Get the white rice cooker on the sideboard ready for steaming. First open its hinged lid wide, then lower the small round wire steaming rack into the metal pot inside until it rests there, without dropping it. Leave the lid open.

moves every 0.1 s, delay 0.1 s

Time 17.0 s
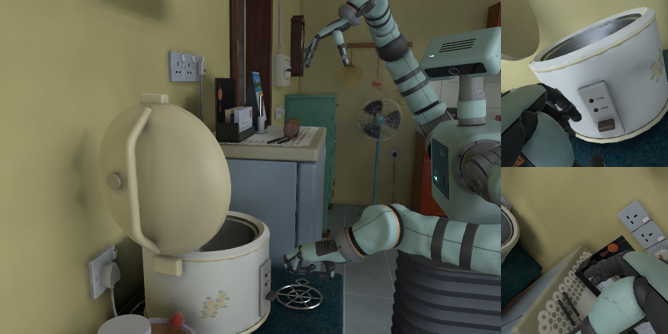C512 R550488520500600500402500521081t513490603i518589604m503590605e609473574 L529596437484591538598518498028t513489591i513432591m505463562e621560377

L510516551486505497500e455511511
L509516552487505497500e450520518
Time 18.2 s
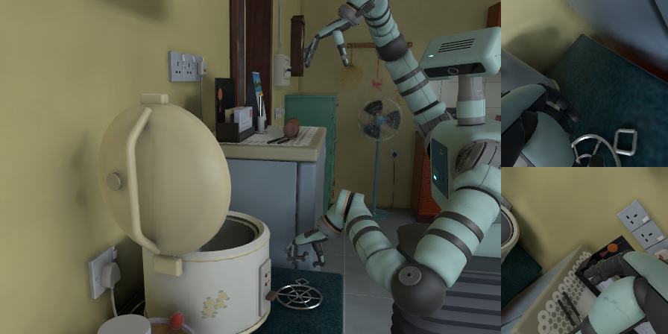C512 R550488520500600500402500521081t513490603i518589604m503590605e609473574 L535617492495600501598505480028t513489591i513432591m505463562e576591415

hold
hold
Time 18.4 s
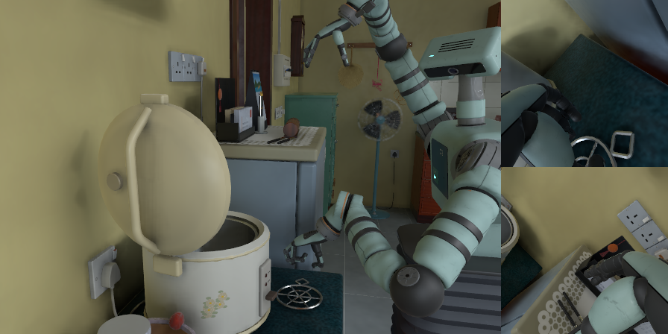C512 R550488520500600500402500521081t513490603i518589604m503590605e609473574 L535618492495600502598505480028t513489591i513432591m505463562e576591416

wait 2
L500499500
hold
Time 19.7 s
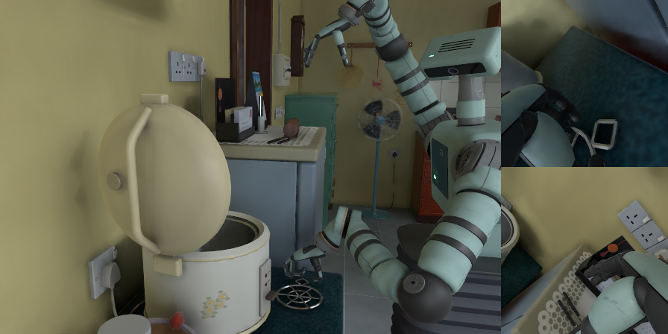C512 R550488520500600500402500521081t513490603i518589604m503590605e609473574 L534628492495600502598505480028t513489591i513432591m505463562e580594415

L501509500
L501505501
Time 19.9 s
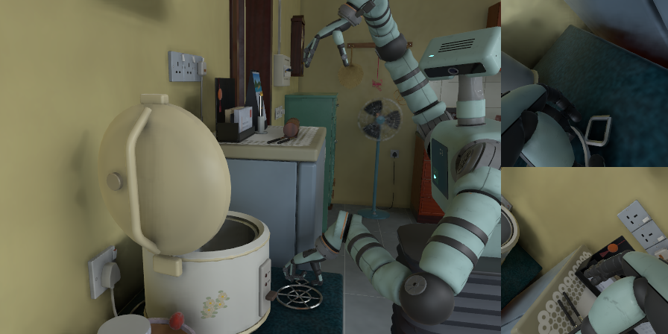C512 R550488520500600500402500521081t513490603i518589604m503590605e609473574 L534631492494600502598506479028t513489591i513432591m505463562e581595415

hold
Lt501495500i500505500
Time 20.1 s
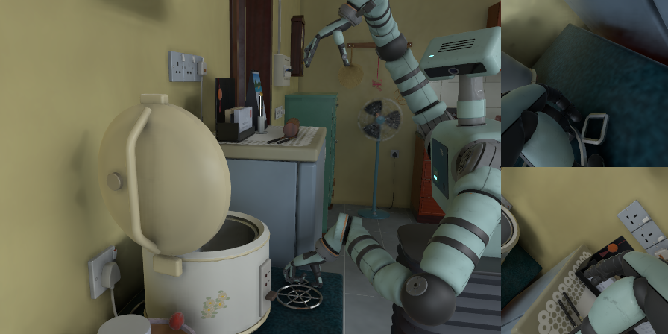C512 R550488520500600500402500521081t513490603i518589604m503590605e609473574 L534632492494600502598506479028t512488590i513432591m505463562e581595415

hold
Li501505500
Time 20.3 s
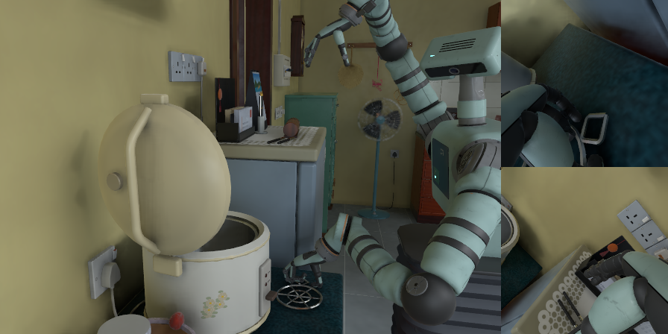C512 R550488520500600500402500521081t513490603i518589604m503590605e609473574 L534632492495600502598506479027t512488590i513433591m505463562e581595415

L501501500i501505500
Li501505500
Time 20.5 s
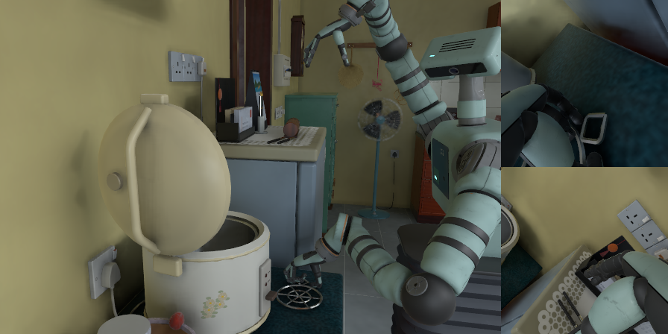C512 R550488520500600500402500521081t513490603i518589604m503590605e609473574 L534632492495600502598506479023t512486590i514437591m505463562e581595415

Lt501497500i500505500
Lt500502501i500505500
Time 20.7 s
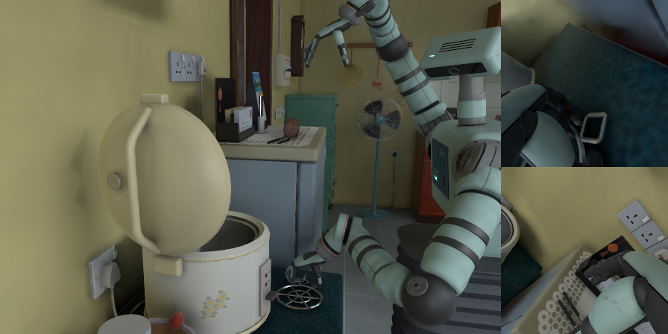C512 R550488520500600500402500521081t513490603i518589604m503590605e609473574 L535632492495600502598506479020t513485590i514440592m505463562e581595415

Li500505500
Li501505500
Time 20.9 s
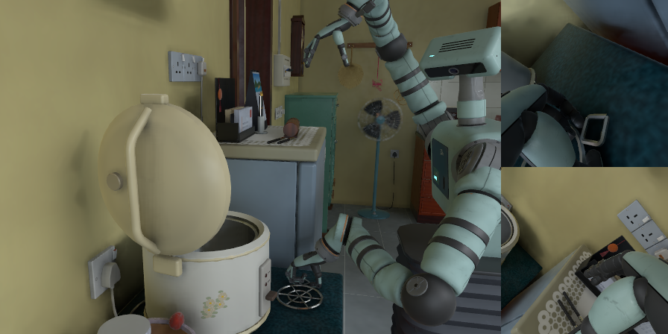C512 R550488520500600500402500521081t513490603i518589604m503590605e609473574 L535632492495600502598506479018t513484590i514443592m505463562e581595415

Li501505500
Lt501502501i501505500
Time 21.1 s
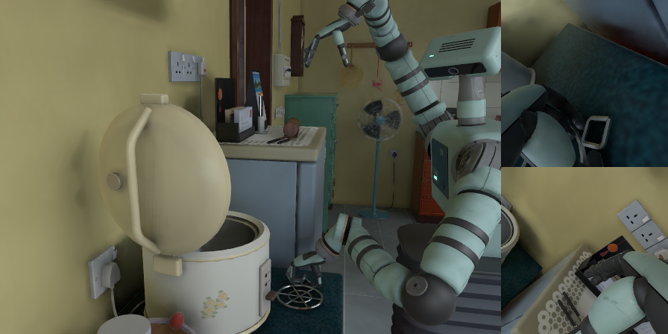C512 R550488520500600500402500521081t513490603i518589604m503590605e609473574 L534632492495600502598506479018t513485590i515446592m505463562e581595415

Li500505500
Li500505500
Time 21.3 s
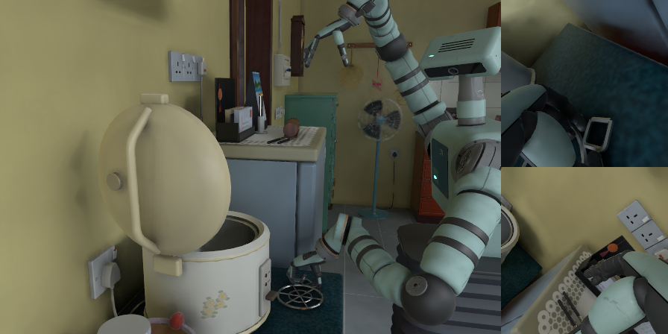C512 R550488520500600500402500521081t513490603i518589604m503590605e609473574 L534632492495600502598506479016t513485590i515449592m505463562e581595415

Li500505500
Li501505500
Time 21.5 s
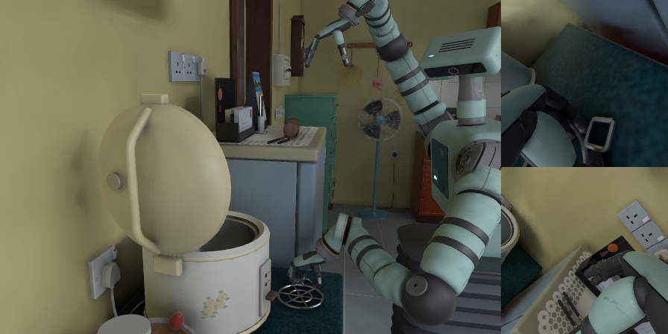C512 R550488520500600500402500521081t513490603i518589604m503590605e609473574 L534632492495600502598506479015t513485590i515452592m505463562e581595415

Lt500499500i500502499
Lt501494499i501505496m500500499
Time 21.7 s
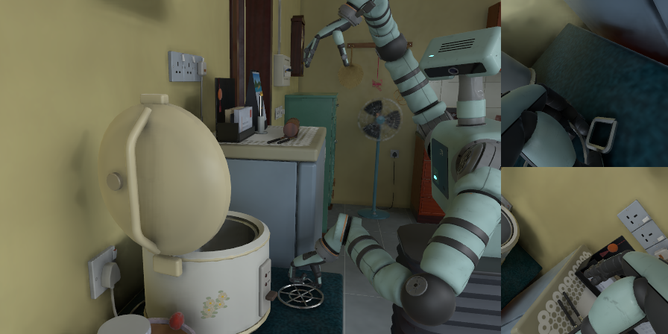C512 R550488520500600500402500521081t513490603i518589604m503590605e609473574 L534632492495600502598506479014t513485590i516454592m505463562e581595415

Lt501489498i502508494m500500497
Lt501489498i502509494
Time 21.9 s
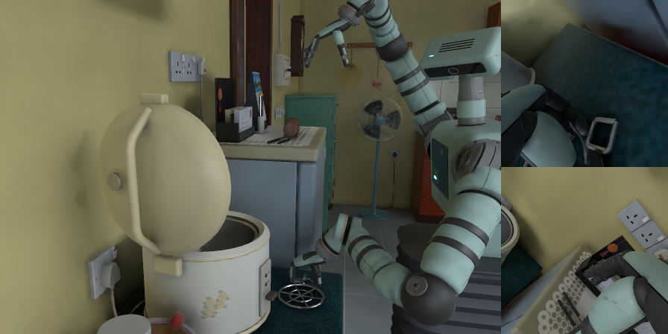C512 R550488520500600500402500521081t513490603i518589604m503590605e609473574 L534632492495600502598506479011t513484590i516456591m505463562e581595415

Lt501491498i502511495m500500497
Lt500492497m500500497
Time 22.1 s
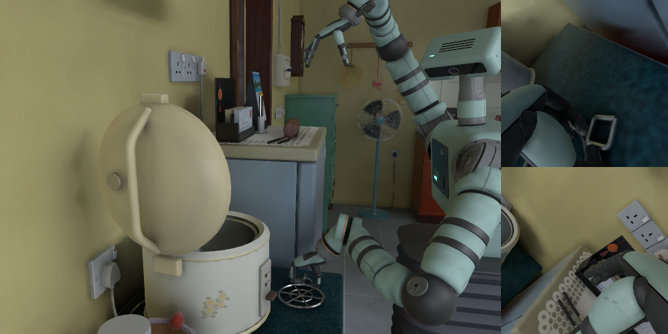C512 R550488520500600500402500521081t513490603i518589604m503590605e609473574 L535632492495600502598506479006t514478590i516456590m505463560e581595415

hold
Lm500500497
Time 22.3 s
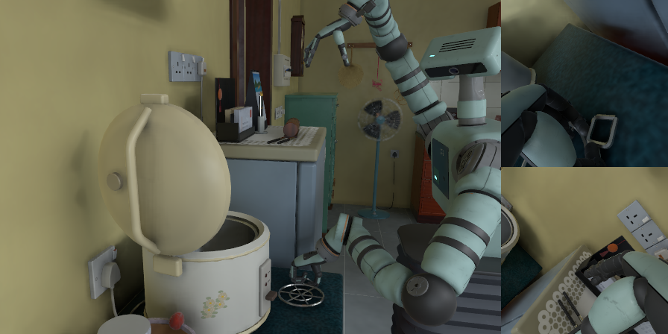C512 R550488520500600500402500521081t513490603i518589604m503590605e609473574 L535632492494600502598506479005t514477591i516456591m505463558e581595415

L499500501
L499498500
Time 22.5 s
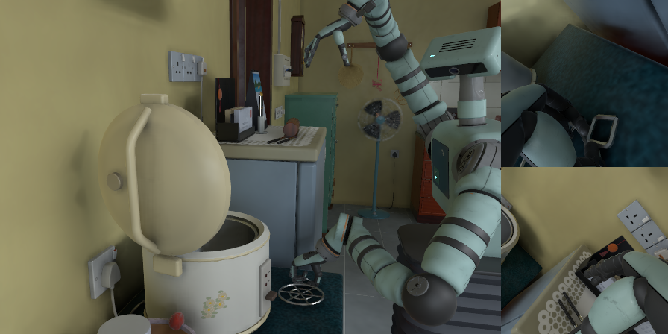C512 R550488520500600500402500521081t513490603i518589604m503590605e609473574 L535632492494600502598506479004t514476591i516455592m505463556e581595415

L500495500t500496496i502511494m500500498
L501492500t499500498i501508496m500499499e495496500
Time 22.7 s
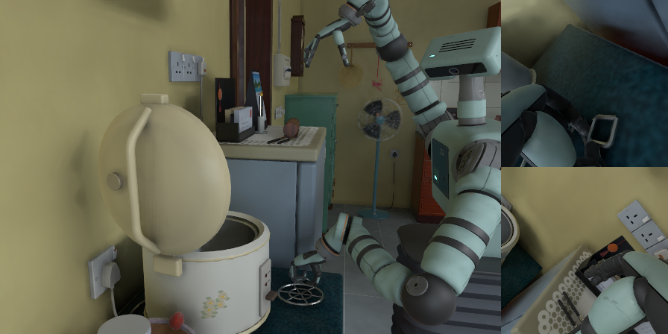C512 R550488520500600500402500521081t513490603i518589604m503590605e609473574 L534632492494600502598506479004t514476591i516455592m505463555e581595415

L501488501t499502498i501506497m500500501e494495500
L502485501
